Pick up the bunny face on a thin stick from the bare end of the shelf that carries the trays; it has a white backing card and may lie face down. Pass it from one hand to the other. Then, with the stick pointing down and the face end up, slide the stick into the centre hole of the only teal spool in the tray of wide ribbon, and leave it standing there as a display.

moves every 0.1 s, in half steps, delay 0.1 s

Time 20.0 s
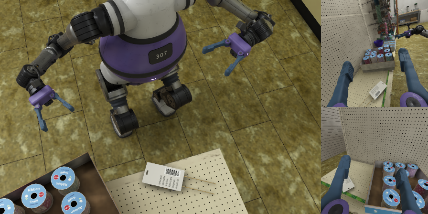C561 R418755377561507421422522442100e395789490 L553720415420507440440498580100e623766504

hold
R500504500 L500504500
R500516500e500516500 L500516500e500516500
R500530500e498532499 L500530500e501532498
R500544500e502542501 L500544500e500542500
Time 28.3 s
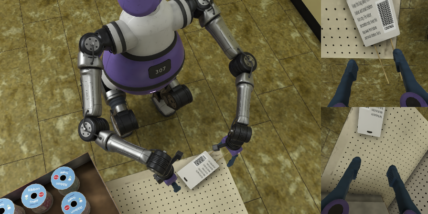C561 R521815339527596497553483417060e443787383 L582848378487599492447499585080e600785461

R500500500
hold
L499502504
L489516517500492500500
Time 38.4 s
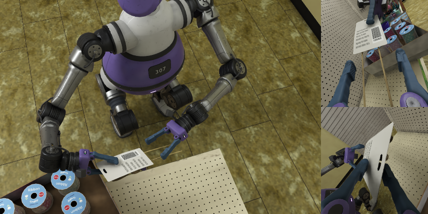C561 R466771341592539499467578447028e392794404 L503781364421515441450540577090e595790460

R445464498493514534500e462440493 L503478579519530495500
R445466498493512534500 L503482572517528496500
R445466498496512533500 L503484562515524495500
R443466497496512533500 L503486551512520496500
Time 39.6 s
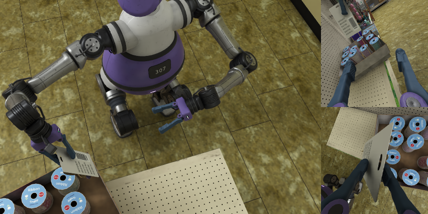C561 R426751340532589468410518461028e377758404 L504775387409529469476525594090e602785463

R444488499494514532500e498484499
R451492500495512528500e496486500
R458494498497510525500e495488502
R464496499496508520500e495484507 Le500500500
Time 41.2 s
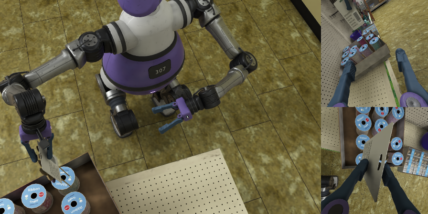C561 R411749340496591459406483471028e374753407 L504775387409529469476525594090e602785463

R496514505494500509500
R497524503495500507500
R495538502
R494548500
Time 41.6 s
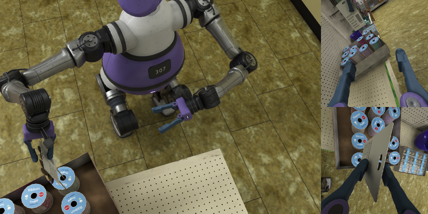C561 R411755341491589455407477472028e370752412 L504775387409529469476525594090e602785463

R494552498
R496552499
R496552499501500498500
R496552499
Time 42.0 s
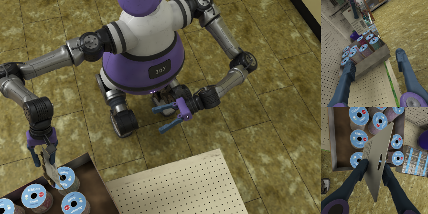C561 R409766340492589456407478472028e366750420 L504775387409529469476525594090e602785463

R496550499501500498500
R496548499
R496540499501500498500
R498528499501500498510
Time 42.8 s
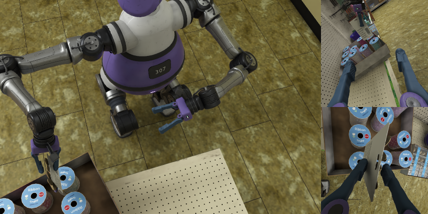C561 R409779340494590457406480472031e364748425 L504775387409529469476525594090e602785463

R503500499503500493500
R504500500506500490500
R505500498507500488500
R507500498505500487500
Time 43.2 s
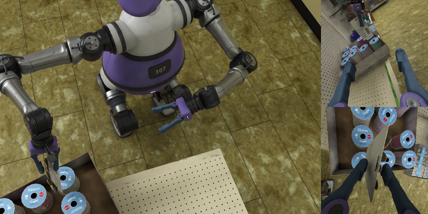C561 R409779340500592460405487471031e364748425 L504775387409529469476525594090e602785463

R504500500503500493500
R500500500501500496518
hold
hold
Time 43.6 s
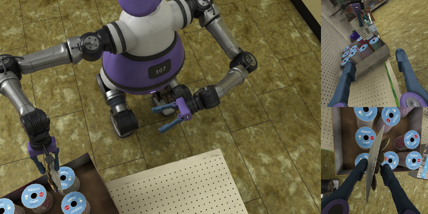C561 R410779340504592461405492471033e364748425 L504775387409529469476525594090e602785463

hold
hold
hold
hold
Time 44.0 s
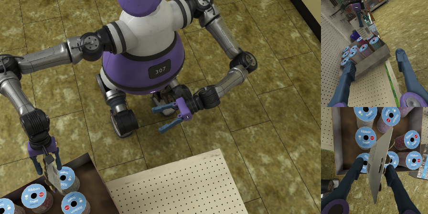C561 R410779340504592461405492471049e364748425 L504775387409529469476525594090e602785463

hold
R504500501500500500490
R506500502500500500482
hold
hold
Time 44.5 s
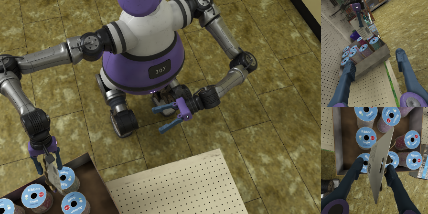C561 R411779340504592461405492471049e364748425 L504775387409529469476525594090e602785463

hold
hold
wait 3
R500500500500500500518
hold
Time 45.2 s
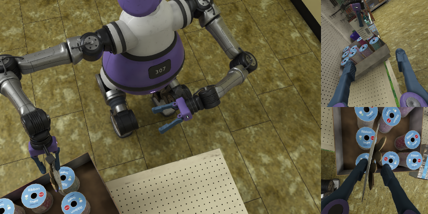C561 R411779340504592461405492471031e364748425 L504775387409529469476525594090e602785463

hold
hold
hold
hold
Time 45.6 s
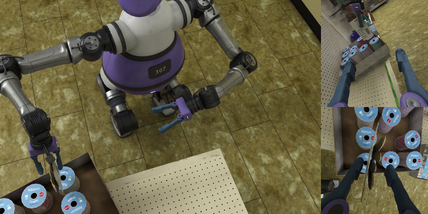C561 R411779340504592461405492471049e364748425 L504775387409529469476525594090e602785463

hold
hold
R500500500500500500490
R498500499
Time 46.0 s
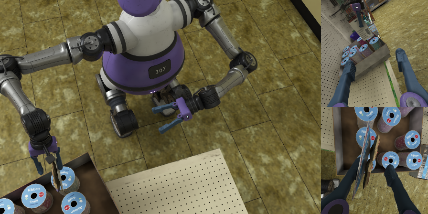C561 R411779340504592461405492471049e364748425 L504775387409529469476525594090e602785463

R498500499500500500482
hold
hold
hold
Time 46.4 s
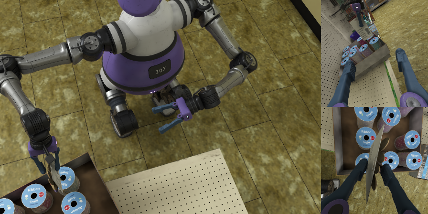C561 R410779340504592461405492471031e364748425 L504775387409529469476525594090e602785463

R500500500500500500518
hold
hold
hold
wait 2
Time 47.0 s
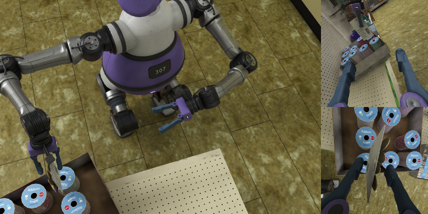C561 R410779340504592461405492471049e364748425 L504775387409529469476525594090e602785463

hold
hold
R500500500500500500492
hold
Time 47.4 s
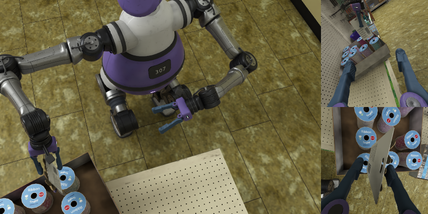C561 R410779340504592461405492471049e364748425 L504775387409529469476525594090e602785463

hold
hold
R500500500500500500493
hold
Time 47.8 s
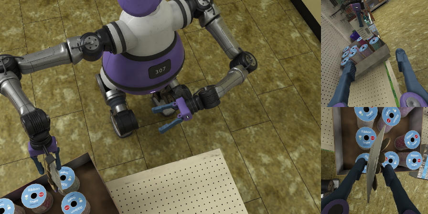C561 R410779340504592461405492471037e364748425 L504775387409529469476525594090e602785463

R500500500500500500494
hold
hold
hold
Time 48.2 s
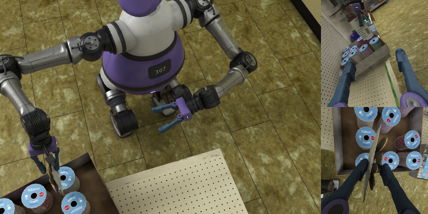C561 R410779340504592461405492471028e364748425 L504775387409529469476525594090e602785463

hold
hold
R500500500500500500523
hold
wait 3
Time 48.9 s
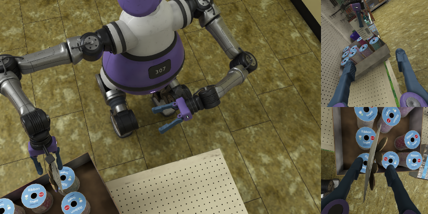C561 R410779340504592461405492471051e364748425 L504775387409529469476525594090e602785463

hold
R500500500500500500514
hold
hold
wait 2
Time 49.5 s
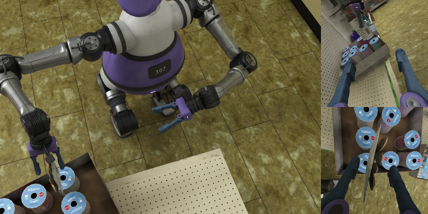C561 R410779340504592461405492471065e364748425 L504775387409529469476525594090e602785463

hold
R500484506500500500525
R497464514
R493442523
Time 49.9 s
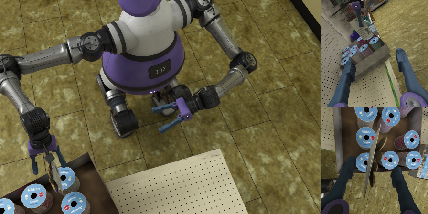C561 R410773342504592461405492471090e364748425 L504775387409529469476525594090e602785463

R491426529
R489416532
R489416532
R490424530
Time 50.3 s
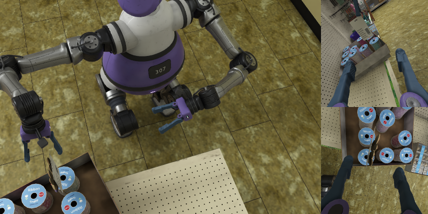C561 R408757348504592461405492471090e364748424 L504775387409529469476525594090e602785463

R490438524
R495466513
hold
hold
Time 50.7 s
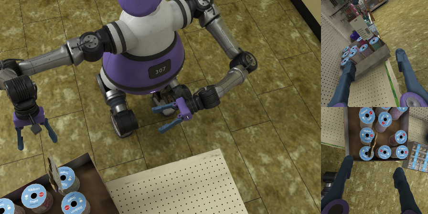C561 R407749352504592461405492471090e366749421 L504775387409529469476525594090e602785463

hold
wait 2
R501500498
hold
hold
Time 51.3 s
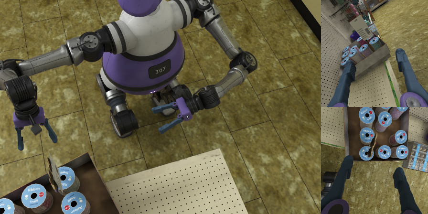C561 R407749351504592461405492471090e366750420 L504775387409529469476525594090e602785463

hold
hold
hold
hold
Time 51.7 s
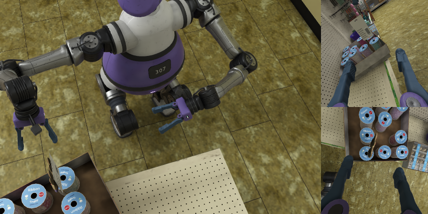C561 R407749351504592461405492471090e366750420 L504775387409529469476525594090e602785463

hold
hold
hold
hold
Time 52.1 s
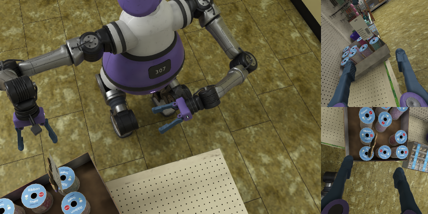C561 R407749351504592461405492471090e366750420 L504775387409529469476525594090e602785463

done
